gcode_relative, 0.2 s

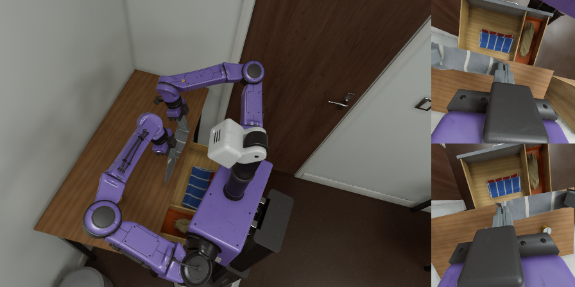R 361 -253 467, -39 2 -92, -17 98 10, 2. L 329 -106 466, -35 -18 -92, -24 97 -9, 2. Base. Camera 60 375 1365, 13 -56 -82, -90 -41 14

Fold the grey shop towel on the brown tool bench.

T1 G91 G1 X2.4 Y0.0 Z-21.1 A0.0 B0.0 C0.0 S0.0
T2 G91 G1 X3.2 Y-0.3 Z-21.2 A-0.2 B-0.5 C0.0 S0.0
